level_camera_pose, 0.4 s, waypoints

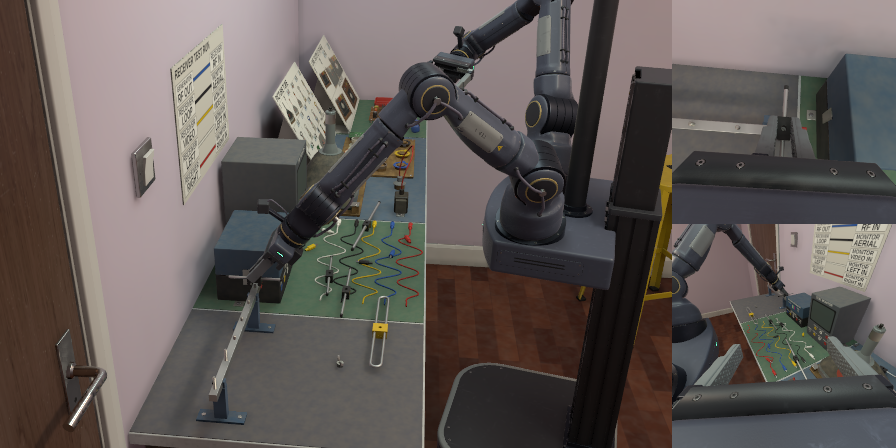R 291 600 2094, -53 28 -80, -84 -7 54, 110. L -171 833 1429, -64 77 7, 11 0 99, 17. Base. Camera 958, 0 45 89, 100 -1 0
R573650774447528420416493554110 L457708607436577507511500599017 B500500500

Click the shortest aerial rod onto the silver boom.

L457711607436576507511500599000
